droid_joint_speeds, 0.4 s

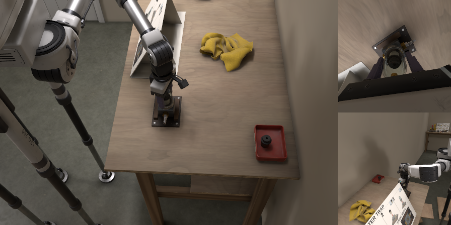R joints -80 105 105 140 91 69 144, 542 73 891, 0 0 -100, -37 -93 0, 61. Torso joints 678. Base. Camera 640 -677 1880, -7 57 -82, 100 3 -7

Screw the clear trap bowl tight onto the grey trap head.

[-0.03, 0.03, -0.06, 0.02, -0.05, 0.02, 0.01, 0.31, 0.000, 0.000, 0.000, 0.000]
